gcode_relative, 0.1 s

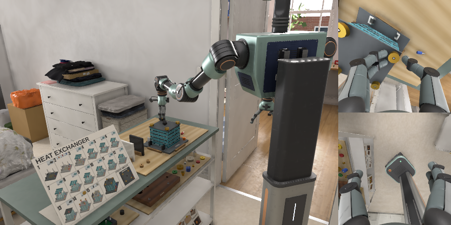R 384 -209 127, -1 0 -100, -64 -77 0, 126, tips 0 -80 143, 12 78 144, -12 79 144. L 615 378 159, 0 0 -100, 92 -39 0, 31, tips 0 24 145, 12 -24 147, -12 -23 146. Base. Camera -944 738 759, 91 -23 -33, -26 -97 -3

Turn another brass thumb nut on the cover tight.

T2 G91 G1 X0.1 Y-0.4 Z-3.4 A0.0 B0.0 C0.0 S31.0
